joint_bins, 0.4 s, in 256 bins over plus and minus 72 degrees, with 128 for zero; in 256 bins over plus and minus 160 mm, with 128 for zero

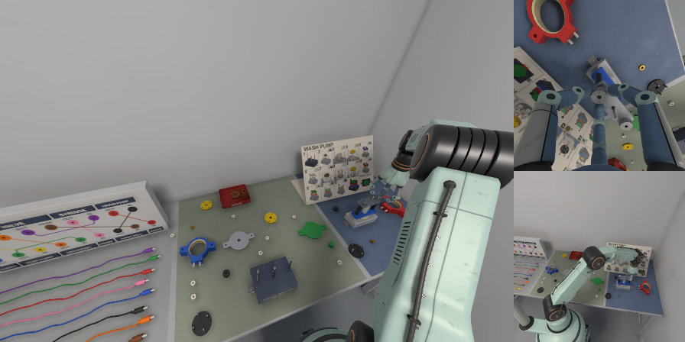R joints 53 39 74 6 63 -168, 352 -476 157, -1 0 -100, -39 92 1, 30, tips 0 -23 146, 20 11 147, -20 11 147. Torso joints 289. Base. Camera 52 183 700, 73 -24 -64, -32 -95 0

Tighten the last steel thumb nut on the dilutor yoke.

128 128 128 128 128 145 12 128 131 128 124 126 128 131 126 128 128 128 128 128
